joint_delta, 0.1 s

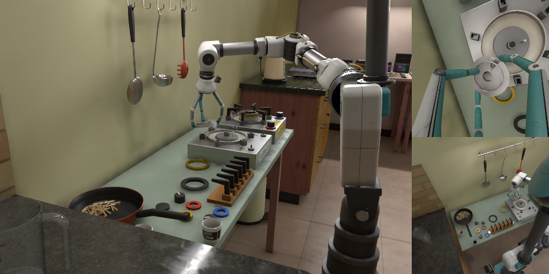R joints 127 58 -122 84 -88 84 73, 617 -421 929, 11 -20 -97, -61 76 -23, 69, tips 0 -9 195, 53 22 199, -53 22 200. Torso joints 263. Camera 142 1017 1357, 29 -90 -31, -95 -31 1

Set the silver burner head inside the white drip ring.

R515500489519482547623485t500499500i476494498m522495498
